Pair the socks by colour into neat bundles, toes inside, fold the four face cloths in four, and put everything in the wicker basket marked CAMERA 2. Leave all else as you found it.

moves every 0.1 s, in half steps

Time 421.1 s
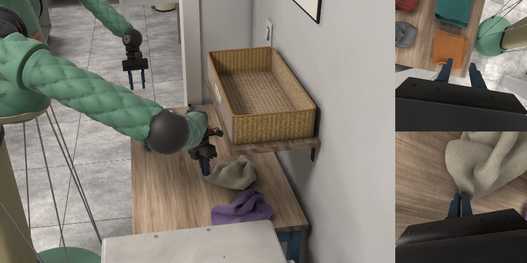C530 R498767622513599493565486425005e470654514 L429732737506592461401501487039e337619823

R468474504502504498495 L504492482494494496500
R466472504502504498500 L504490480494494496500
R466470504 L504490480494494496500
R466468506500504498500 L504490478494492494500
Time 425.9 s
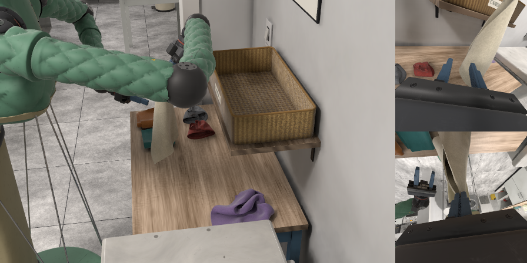C530 R463680648442579480532500405003e482631534 L449714674590521461460497408039e361667809

hold
hold
hold
hold
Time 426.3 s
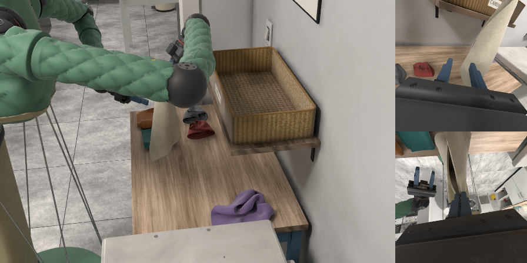C530 R463680648442579480532500405003e482631534 L449714674590521461460497408039e361667809

hold
hold
hold
hold
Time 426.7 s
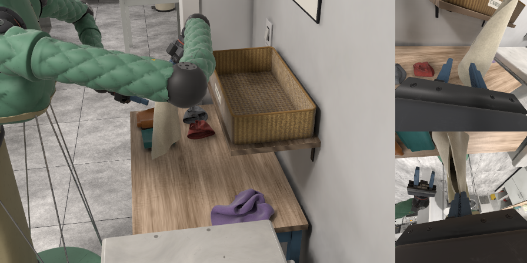C530 R463680648442579480532500405003e482631534 L449714674590521461460497408039e361667809

hold
hold
hold
hold
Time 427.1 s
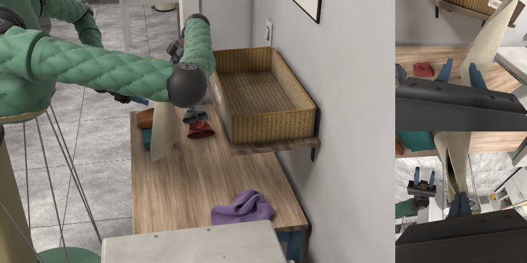C530 R463680648442579480532500405003e482631534 L449714674590521461460497408039e361667809

hold
hold
hold
hold
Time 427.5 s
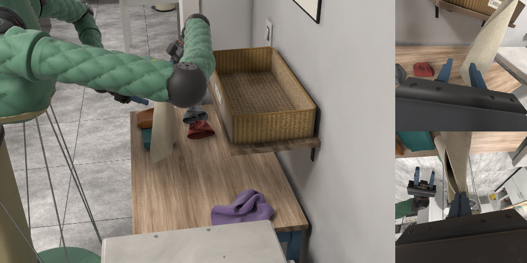C530 R463680648442579480532500405003e482631534 L449714674590521461460497408039e361667809

hold
hold
hold
hold
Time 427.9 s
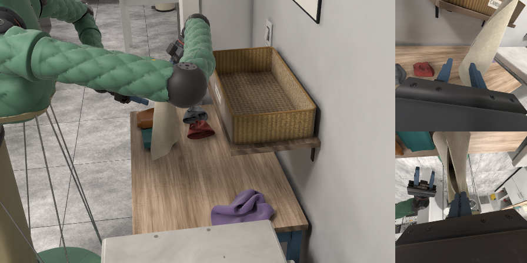C530 R463680648442579480532500405003e482631534 L449714674590521461460497408039e361667809

hold
hold
hold
hold
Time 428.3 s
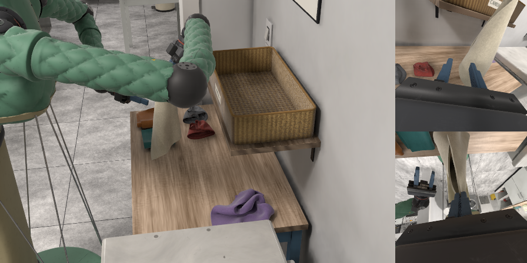C530 R463680648442579480532500405003e482631534 L449714674590521461460497408039e361667809

hold
hold
hold
hold
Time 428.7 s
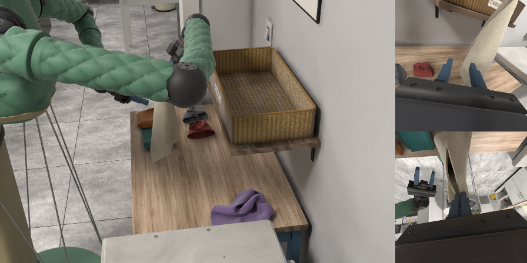C530 R463680648442579480532500405003e482631534 L449714674590521461460497408039e361667809

hold
hold
hold
hold
